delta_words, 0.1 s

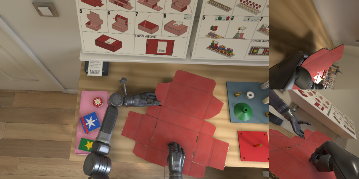R 172 1150 103, -2 70 71, 11 -70 70, 0, tips 13 52 120, 22 49 124, 3 53 126, -13 51 122, -28 49 109. L 121 1047 316, 93 -25 -28, -36 -78 -52, 90, tips 15 -3 125, 21 -107 124, 5 -109 125, -12 -108 121, -28 -104 103. Base. Camera 1163, -1 94 33, 100 1 0

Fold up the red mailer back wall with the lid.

R right 1 down 6 tipnear 1t500493502i501502502m501497499r500497499l500500500 L left 5 up 7 near 20 tipaway 9 cw 5 tipright 1 close 16t500490502i500515504m499508501r500504501l499499500
